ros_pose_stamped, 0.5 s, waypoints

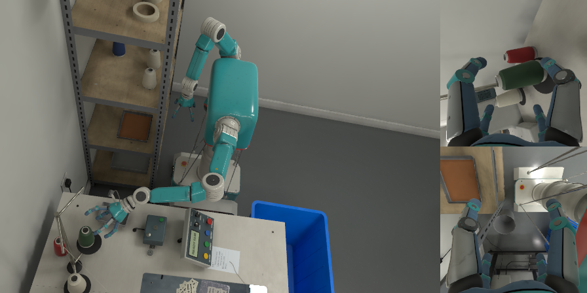R 249 11 863, 0 0 -100, -70 71 0, 126, tips 0 -73 123, 72 0 123, 0 72 123, -72 0 123. L 531 759 953, 74 52 -43, 16 -75 -64, 112, tips 0 63 123, 63 0 123, 0 -63 123, -63 0 123. Camera 303 1365 2443, -14 -59 -80, -98 -5 20
right_pose: {position: {x: 0.2490, y: 0.0113, z: 0.8632}, orientation: {x: -0.381, y: 0.925, z: -0.002, w: 0.001}}
right_gripper: {position: 0.1261}
right_thumb: {thumb_x: 0.0000, thumb_y: -0.0725, thumb_z: 0.1232}
right_index: {index_x: 0.0724, index_y: 0.0000, index_z: 0.1233}
right_middle: {middle_x: 0.0000, middle_y: 0.0724, middle_z: 0.1233}
right_ring: {ring_x: -0.0724, ring_y: 0.0000, ring_z: 0.1233}
left_pose: {position: {x: 0.5313, y: 0.7593, z: 0.9533}, orientation: {x: -0.842, y: 0.073, z: -0.410, w: 0.343}}
left_gripper: {position: 0.1123}
left_thumb: {thumb_x: 0.0000, thumb_y: 0.0629, thumb_z: 0.1233}
left_index: {index_x: 0.0628, index_y: 0.0000, index_z: 0.1230}
left_middle: {middle_x: 0.0000, middle_y: -0.0628, middle_z: 0.1228}
left_ring: {ring_x: -0.0626, ring_y: 0.0000, ring_z: 0.1230}

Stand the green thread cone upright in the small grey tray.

right_pose: {position: {x: 0.2493, y: 0.0114, z: 0.8631}, orientation: {x: -0.381, y: 0.925, z: -0.002, w: 0.000}}
left_pose: {position: {x: 0.5695, y: 0.7818, z: 0.9293}, orientation: {x: -0.842, y: 0.073, z: -0.410, w: 0.343}}
left_gripper: {position: 0.0835}
left_thumb: {thumb_x: 0.0000, thumb_y: 0.0503, thumb_z: 0.1233}
left_index: {index_x: 0.0460, index_y: 0.0000, index_z: 0.1233}
left_middle: {middle_x: 0.0000, middle_y: -0.0470, middle_z: 0.1233}
left_ring: {ring_x: -0.0469, ring_y: 0.0000, ring_z: 0.1234}
